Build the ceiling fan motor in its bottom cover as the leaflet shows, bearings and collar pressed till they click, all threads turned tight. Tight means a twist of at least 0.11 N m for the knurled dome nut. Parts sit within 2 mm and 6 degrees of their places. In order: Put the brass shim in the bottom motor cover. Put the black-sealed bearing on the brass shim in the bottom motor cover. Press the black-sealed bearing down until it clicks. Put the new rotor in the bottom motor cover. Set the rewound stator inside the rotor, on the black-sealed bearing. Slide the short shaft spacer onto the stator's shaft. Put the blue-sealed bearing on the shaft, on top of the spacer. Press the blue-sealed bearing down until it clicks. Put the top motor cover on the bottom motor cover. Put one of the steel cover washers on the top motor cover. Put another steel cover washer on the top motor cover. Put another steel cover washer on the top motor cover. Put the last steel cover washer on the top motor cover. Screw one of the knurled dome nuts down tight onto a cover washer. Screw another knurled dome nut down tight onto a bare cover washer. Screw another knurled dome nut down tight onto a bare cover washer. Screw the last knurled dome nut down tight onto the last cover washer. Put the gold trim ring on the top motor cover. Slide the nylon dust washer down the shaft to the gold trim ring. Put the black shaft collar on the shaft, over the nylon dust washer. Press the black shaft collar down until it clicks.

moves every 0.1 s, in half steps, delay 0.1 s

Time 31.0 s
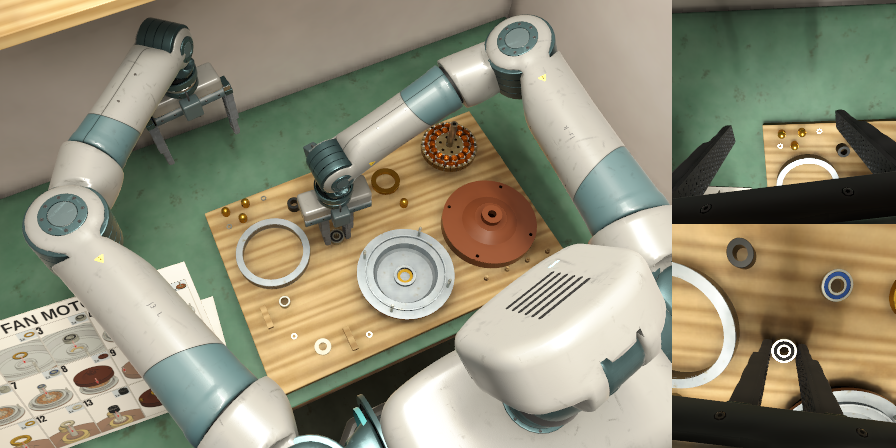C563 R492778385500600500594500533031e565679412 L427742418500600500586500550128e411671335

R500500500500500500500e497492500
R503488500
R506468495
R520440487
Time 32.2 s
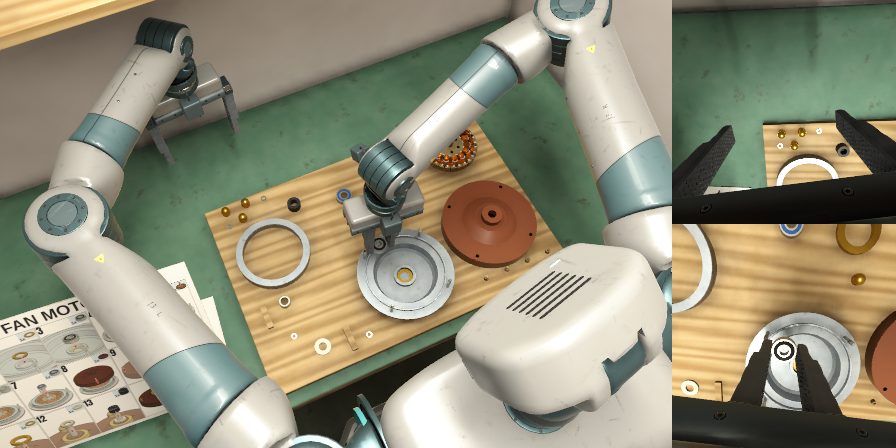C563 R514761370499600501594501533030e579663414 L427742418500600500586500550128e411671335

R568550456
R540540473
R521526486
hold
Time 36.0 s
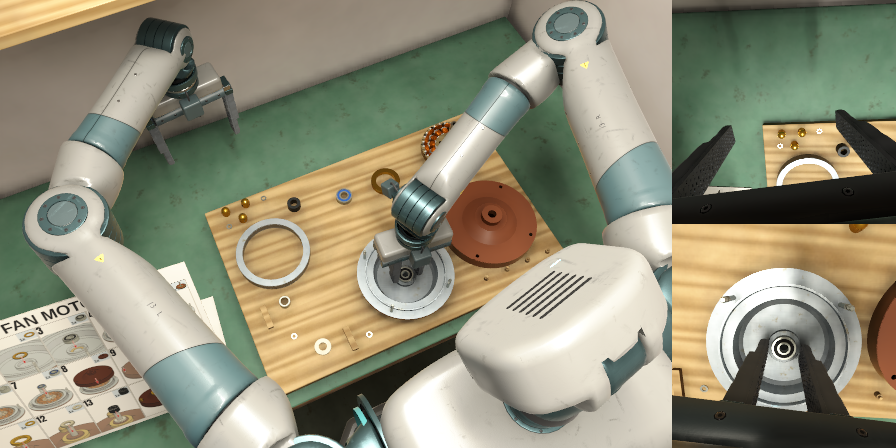C563 R526775363500600500594500533038e584676416 L427742418500600500586500550128e411671335

hold
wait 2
R501506498
R501512498
R501520498
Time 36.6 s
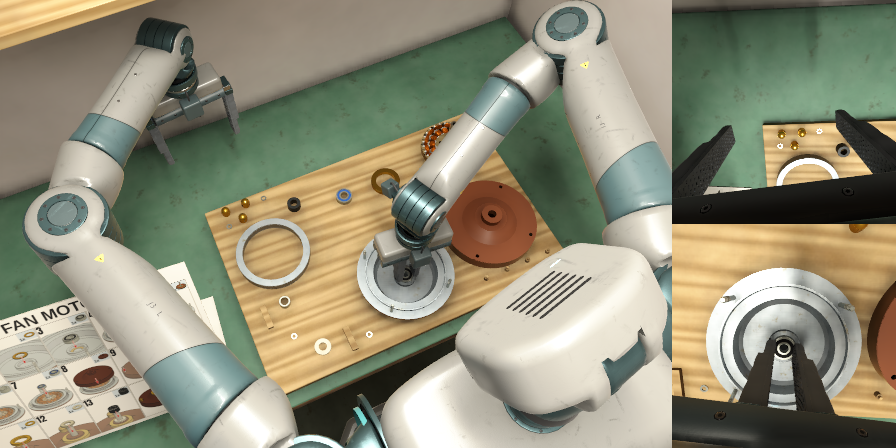C563 R526775363500600500594500533021e584676416 L427742418500600500586500550128e411671335

R501524498
R501526498
R501534498
R501536498
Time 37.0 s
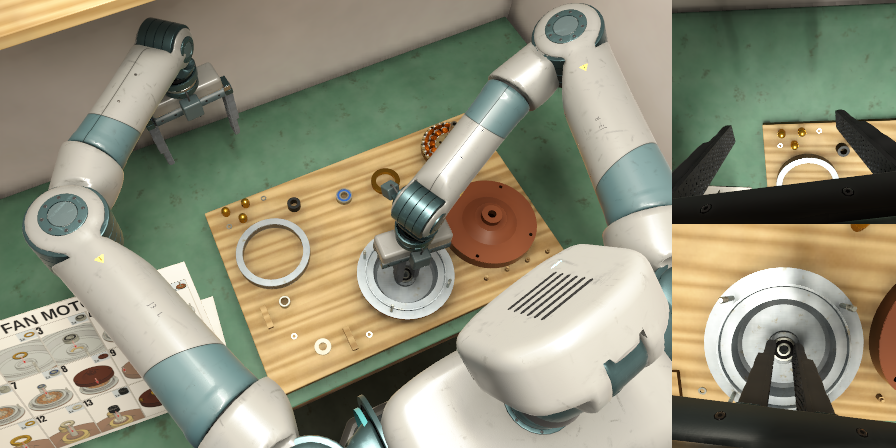C563 R526776363500600500594500533021e584677416 L427742418500600500586500550128e411671335

hold
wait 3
R501534498
R501516498
R500490500
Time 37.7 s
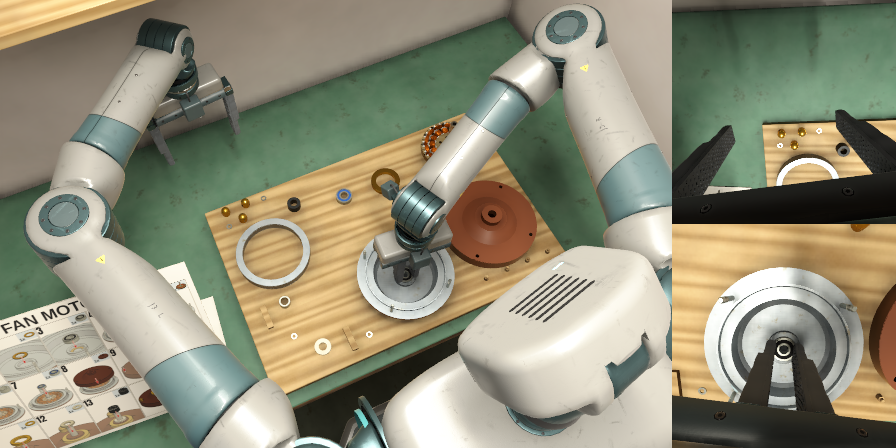C563 R526776363500600500594500533021e584677416 L428742418500600500586500550128e411671335

R494454501
R482418501e497432498
R451406506e473420492
R419424512500500500540e445434486
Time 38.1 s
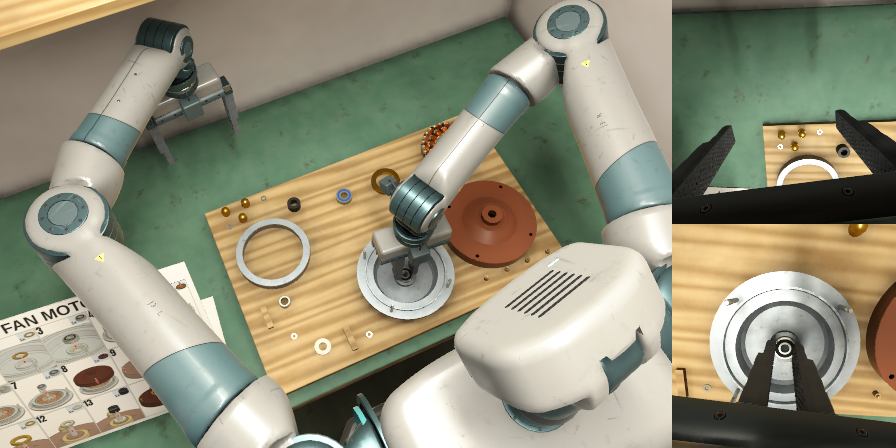C563 R525773364500600500594500533021e584673416 L427743419500600500586500551128e411671335

R388454519500500500540
R373478523500500500540
R366494525500500500528
R365500524
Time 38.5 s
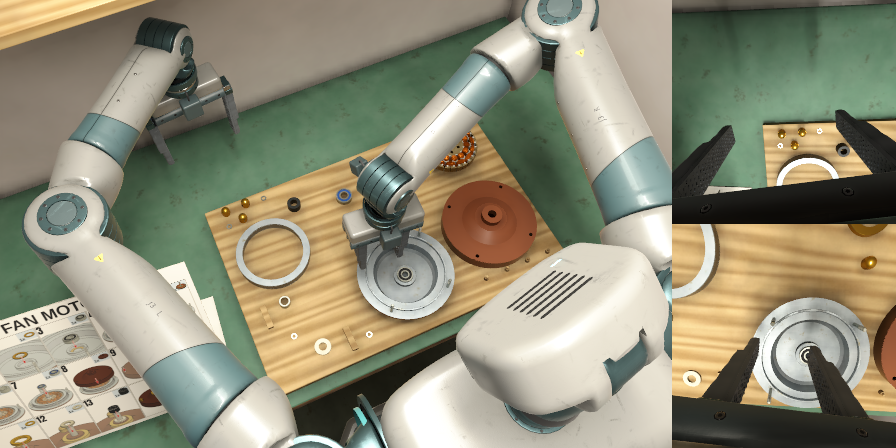C563 R510761367500600500594500533063e574665413 L427742418500600500586500551128e411671335

R365508524
R365514524
R365522524
R366526525
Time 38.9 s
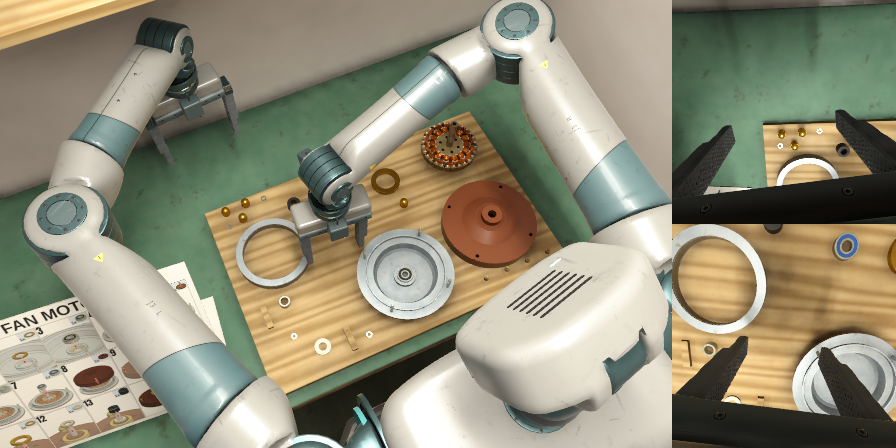C563 R488762371501600500594499533089e559668409 L427742418500600500586500550128e411671335

R373532523
R384534521
R410538517
R438534513
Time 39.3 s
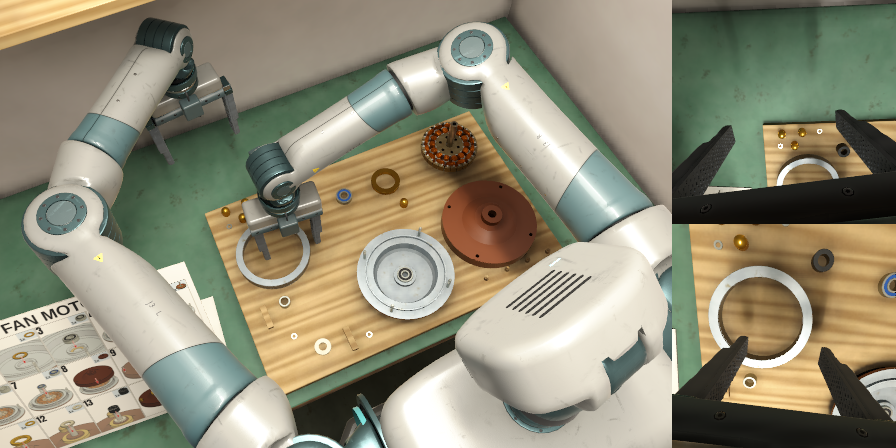C563 R468766374501600499594499533089e544674402 L427742418500600500586500550128e411671335

R467526508
hold
hold
hold
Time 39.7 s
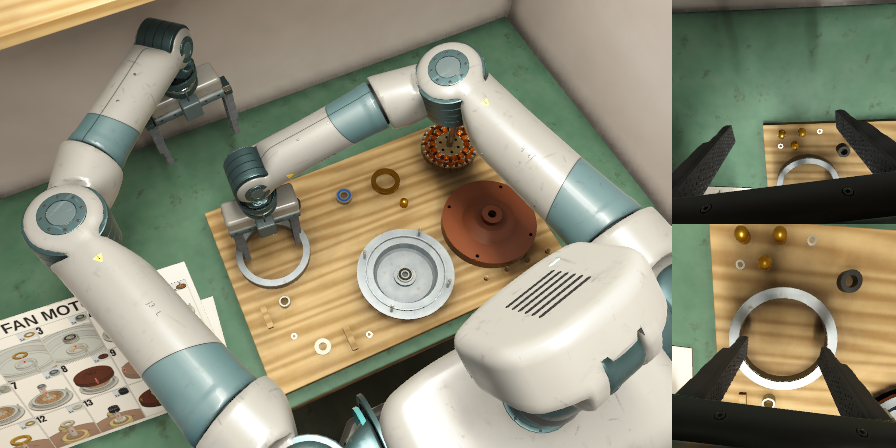C563 R460770376501600500594499533089e537678398 L427742418500600500586500550128e411671335

R501502498
hold
R501504498
R501520498e497508498
R501538498e494520495
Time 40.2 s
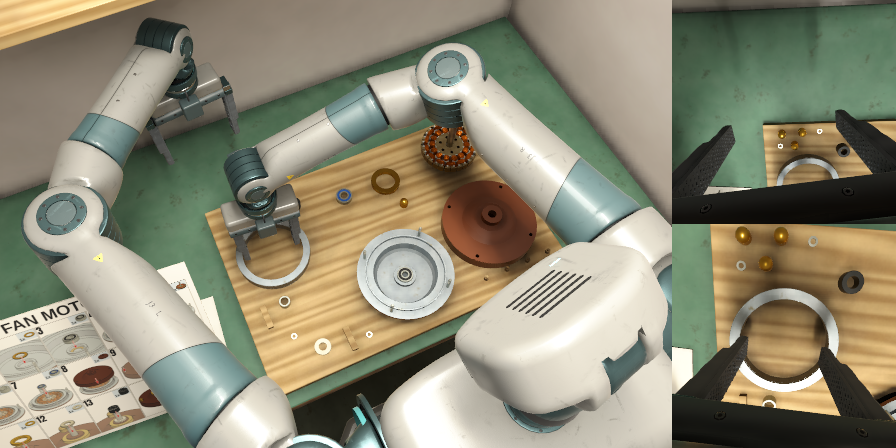C563 R459771376500600500594500533089e537678398 L427742418500600500586500550128e411671335

R500550500e492528494
R502550501
R502536501
hold
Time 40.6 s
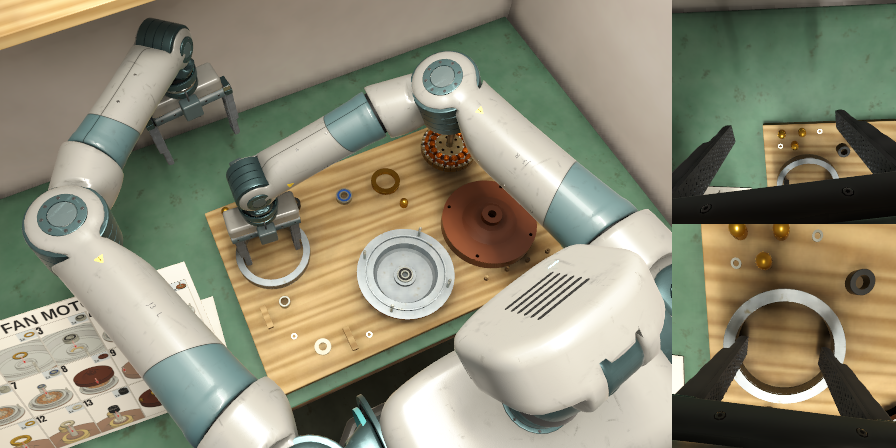C563 R459778376500600500594500533089e536682398 L427742418500600500586500550128e411671335

R501508498
hold
hold
hold
R503500500502500501538
